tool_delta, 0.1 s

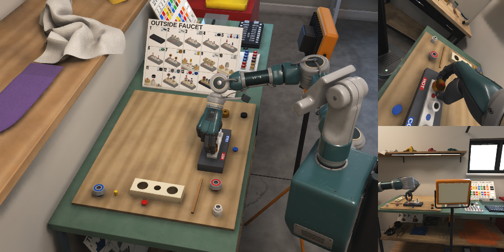R 84 1068 1291, 2 100 0, -37 1 -93, 27, tips 10 26 124, 24 67 125, 6 68 125, -10 41 58, -22 41 53. Base. Camera 1152, 0 60 80, 100 0 0

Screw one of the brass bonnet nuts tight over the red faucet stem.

R500500500500499518485t510526492i498489497m500486495r500501498l500500499 B500500500
